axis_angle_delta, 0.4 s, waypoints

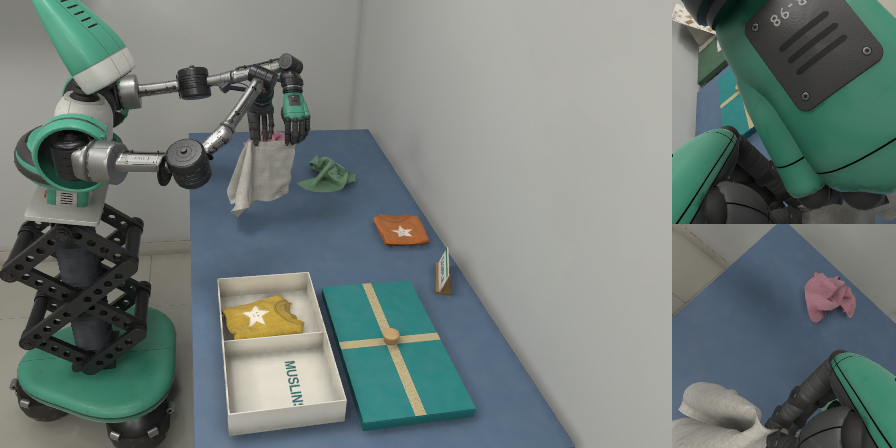R 519 -33 271, 1 -20 -98, -2 98 -20, 0, tips 15 39 123, 21 50 125, 5 50 126, -12 48 122, -28 49 109. L 618 -31 270, -1 1 -100, -3 100 1, 0, tips 15 -39 124, 22 -50 125, 4 -47 126, -13 -47 122, -28 -49 109. Base. Camera 384 -1653 990, 20 83 -52, 98 -20 7

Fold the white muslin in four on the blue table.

right position: -0.1 -0.5 -2.0; rotation: 0.93 -0.23 -0.27 6.2; thumb: 0.6 3.8 -2.2; index: -0.2 -2.3 -1.2; middle: -0.1 -1.3 -0.7; ring: 0.0 0.0 0.0; little: 0.0 0.1 0.0
left position: 0.0 0.0 -2.0; rotation: -0.09 -0.51 0.86 5.4; thumb: 0.6 -4.1 -2.4; index: -0.3 2.5 -1.3; middle: 0.1 1.2 -0.8; ring: 0.0 0.0 0.0; little: 0.0 0.0 0.0
base: 0.0 0.0 0.0
